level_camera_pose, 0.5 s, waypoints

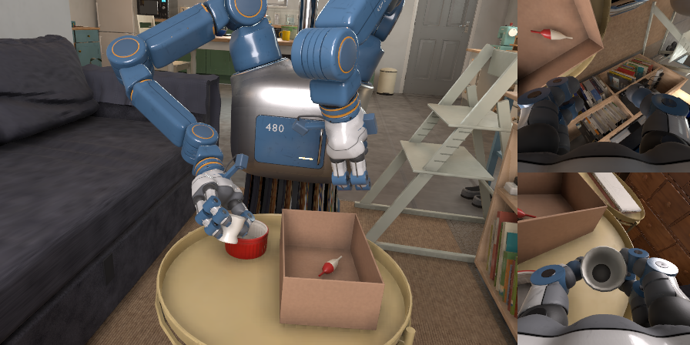R -36 341 632, 36 41 -83, -72 -45 -53, 27, tips 0 -27 115, 16 25 116, -15 20 118. L 180 219 642, 41 83 37, 26 -50 83, 56, tips 0 40 116, 15 -38 117, -15 -38 118. Camera 941, 2 36 93, 100 -5 0
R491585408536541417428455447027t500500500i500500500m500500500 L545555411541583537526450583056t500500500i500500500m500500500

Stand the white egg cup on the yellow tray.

R488591397545557431422487439012t500511496i500493497m502486493 Li500500501
